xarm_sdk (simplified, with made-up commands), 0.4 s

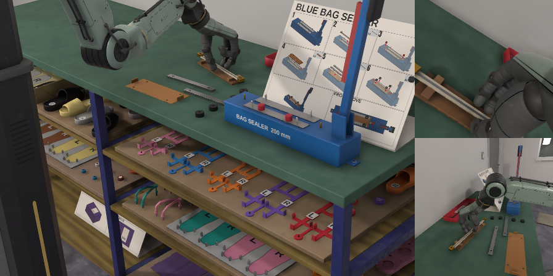R 670 118 29, 0 0 -100, 97 -25 0, 20, tips 20 37 149, 31 75 150, 8 75 150, -13 48 80. Base. Camera -673 -1318 795, 59 66 -46, 73 -68 -5
arm.set_servo_cartesian([670.5, 117.7, 28.6, -179.9, 0.0, 75.7])
arm.set_gripper_position(145)
arm.move_thumb(19.6, 36.7, 148.5)
arm.move_index(30.8, 75.4, 149.7)
arm.move_middle(8.0, 75.5, 149.6)
arm.move_ring(-13.3, 48.4, 80.0)
base.move(0.0, 0.0, 0.0)

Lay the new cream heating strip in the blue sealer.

arm.set_servo_cartesian([670.4, 117.8, 23.6, -180.0, 0.0, 75.7])
arm.set_gripper_position(59)
arm.move_thumb(19.7, 43.1, 148.7)
arm.move_index(30.8, 69.3, 149.8)
arm.move_middle(8.0, 67.9, 149.7)
arm.move_ring(-13.3, 48.6, 79.9)
base.move(0.1, 0.0, 0.0)
